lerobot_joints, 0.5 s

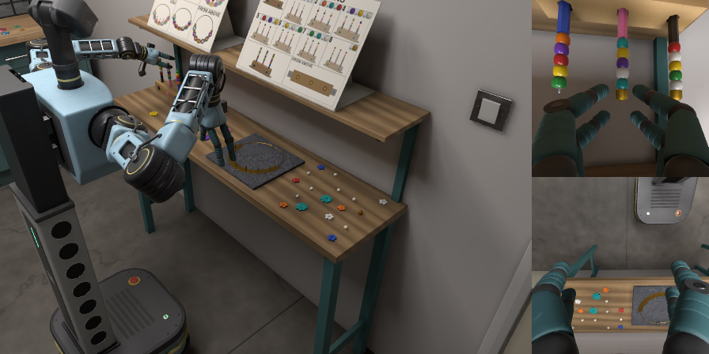R joints 64 111 -27 135 125 -108 -54, 251 -350 1072, 0 0 -100, 0 100 0, 112, tips 19 -66 131, 19 66 131, -19 66 131, -19 -66 131. L joints 87 81 -94 95 -129 30 135, 630 482 970, 86 10 -49, -12 99 0, 26, tips 19 21 131, 19 -21 131, -19 -21 131, -19 21 131. Torso joints 633. Base. Camera -330 -1190 1706, 55 60 -58, 74 -67 1
{"right_j1.pos": 63.8, "right_j2.pos": 110.6, "right_j3.pos": -27.4, "right_j4.pos": 135.5, "right_j5.pos": 125.0, "right_j6.pos": -108.3, "right_j7.pos": -54.1, "right_grip.pos": 100, "right_thumb_x.pos": 18.5, "right_thumb_y.pos": -65.9, "right_thumb_z.pos": 131.1, "right_index_x.pos": 18.6, "right_index_y.pos": 65.7, "right_index_z.pos": 131.2, "right_middle_x.pos": -18.6, "right_middle_y.pos": 65.7, "right_middle_z.pos": 131.2, "right_ring_x.pos": -18.6, "right_ring_y.pos": -65.8, "right_ring_z.pos": 131.2, "left_j1.pos": 86.7, "left_j2.pos": 81.4, "left_j3.pos": -93.7, "left_j4.pos": 95.1, "left_j5.pos": -129.2, "left_j6.pos": 29.9, "left_j7.pos": 134.8, "left_grip.pos": 23, "left_thumb_x.pos": 18.5, "left_thumb_y.pos": 21.4, "left_thumb_z.pos": 131.1, "left_index_x.pos": 18.6, "left_index_y.pos": -21.0, "left_index_z.pos": 131.3, "left_middle_x.pos": -18.6, "left_middle_y.pos": -20.7, "left_middle_z.pos": 131.2, "left_ring_x.pos": -18.6, "left_ring_y.pos": 20.6, "left_ring_z.pos": 130.9, "t1.pos": 633.3, "forward.pos": 0.0, "left.pos": 0.0, "turn_left.pos": 0.0}

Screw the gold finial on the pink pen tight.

{"right_j1.pos": 63.9, "right_j2.pos": 110.6, "right_j3.pos": -27.0, "right_j4.pos": 135.4, "right_j5.pos": 125.3, "right_j6.pos": -108.5, "right_j7.pos": -54.0, "right_grip.pos": 100, "right_thumb_x.pos": 18.5, "right_thumb_y.pos": -65.8, "right_thumb_z.pos": 131.2, "right_index_x.pos": 18.6, "right_index_y.pos": 65.7, "right_index_z.pos": 131.2, "right_middle_x.pos": -18.6, "right_middle_y.pos": 65.7, "right_middle_z.pos": 131.2, "right_ring_x.pos": -18.6, "right_ring_y.pos": -65.7, "right_ring_z.pos": 131.2, "left_j1.pos": 87.6, "left_j2.pos": 70.0, "left_j3.pos": -94.1, "left_j4.pos": 96.4, "left_j5.pos": -153.0, "left_j6.pos": 62.3, "left_j7.pos": 172.1, "left_grip.pos": 11, "left_thumb_x.pos": 18.5, "left_thumb_y.pos": 14.2, "left_thumb_z.pos": 131.2, "left_index_x.pos": 18.6, "left_index_y.pos": -12.7, "left_index_z.pos": 131.3, "left_middle_x.pos": -18.6, "left_middle_y.pos": -13.8, "left_middle_z.pos": 131.2, "left_ring_x.pos": -18.6, "left_ring_y.pos": 14.1, "left_ring_z.pos": 131.0, "t1.pos": 631.9, "forward.pos": 0.0, "left.pos": 0.1, "turn_left.pos": 0.0}
